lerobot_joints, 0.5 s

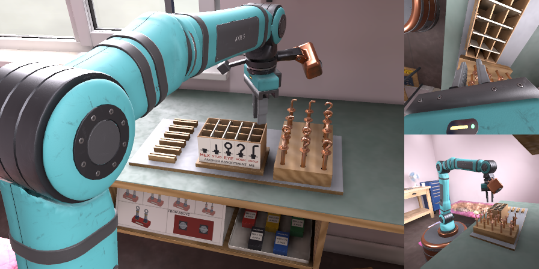R joints 16 6 93 0 80 50, 695 -186 175, 0 1 -100, 91 40 1, 22. Base. Camera -90 -241 613, 82 21 -53, 21 -98 -6
{"j1.pos": 16.5, "j2.pos": 6.2, "j3.pos": 93.2, "j4.pos": 0.5, "j5.pos": 80.3, "j6.pos": 49.6, "grip.pos": 20, "forward.pos": 0.0, "left.pos": 0.0, "turn_left.pos": 0.0}

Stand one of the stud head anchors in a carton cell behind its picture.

{"j1.pos": 22.0, "j2.pos": 6.3, "j3.pos": 94.5, "j4.pos": -0.1, "j5.pos": 78.9, "j6.pos": 73.0, "grip.pos": 20, "forward.pos": -0.1, "left.pos": 0.1, "turn_left.pos": 0.0}
